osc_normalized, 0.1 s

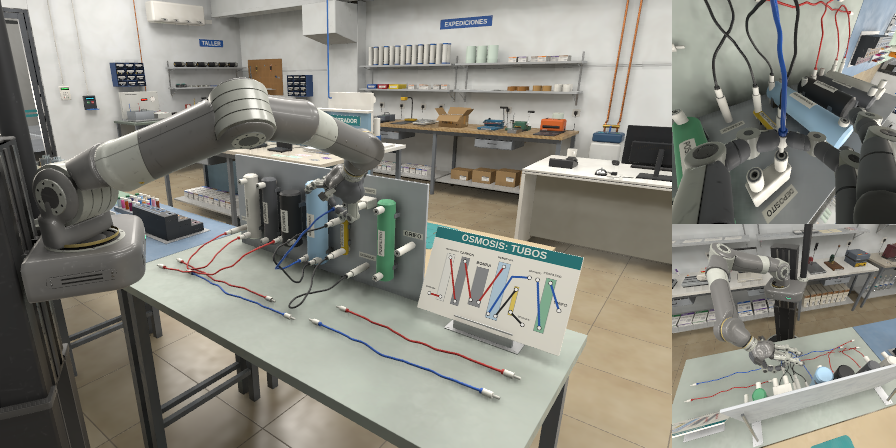R 685 201 290, -1 69 -72, -37 67 64, 6, tips 0 -17 158, 30 93 177, 0 12 161, -30 94 177. Base. Camera 224 -1013 670, 34 89 -31, 93 -36 -1

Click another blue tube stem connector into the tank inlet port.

[0.014, 0.004, 0.004, 0.000, 0.000, 0.000, 1.00, 0.000, 0.000, 0.000, 0.000, 0.000, 0.000, 0.000, 0.000, 0.000, 0.000, 0.000, 0.000, 0.000, 0.000, 0.000]
